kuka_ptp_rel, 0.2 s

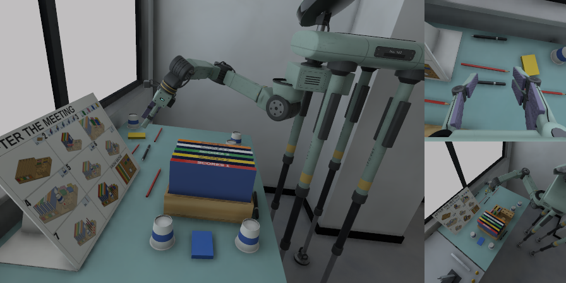R joints 43 100 -78 114 -104 86 62, 770 126 917, 51 3 -86, 16 -99 6, 65. Torso joints 584. Base. Camera 489 1032 1269, 2 -91 -41, -99 -7 10

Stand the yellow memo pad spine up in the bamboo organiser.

PTP_REL {A1 -0.36, A2 -1.43, A3 -1.48, A4 -10.01, A5 6.46, A6 1.29, A7 -12.42}
